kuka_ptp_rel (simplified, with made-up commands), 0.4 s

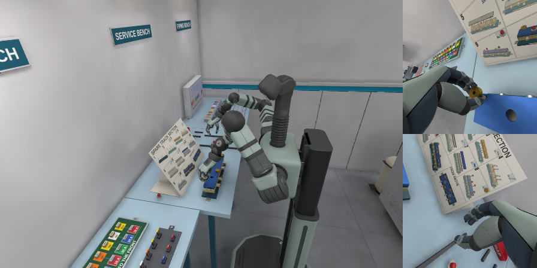R joints 165 81 39 112 71 -15 -81, 434 -370 146, 0 0 -100, 90 43 0, 32, tips 13 17 105, 20 61 105, 5 62 105, -8 34 55. L joints 148 -10 62 120 69 -24 68, 388 45 106, 0 0 -100, -71 -70 0, 16, tips 14 -25 104, 20 -55 105, 5 -52 105, -9 -36 47. Torso joints 671. Base. Camera 144 886 842, 25 -84 -48, -97 -25 -6

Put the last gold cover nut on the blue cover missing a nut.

R: PTP_REL {A1 -0.08, A2 -0.09, A3 -0.03, A4 -0.06, A5 -0.11, A6 -0.02, A7 0.01}
R: GRIP(32.0)
L: PTP_REL {A1 -0.70, A2 -0.38, A3 -0.17, A4 0.40, A5 -0.22, A6 0.73, A7 0.93}
L: GRIP(1.4)
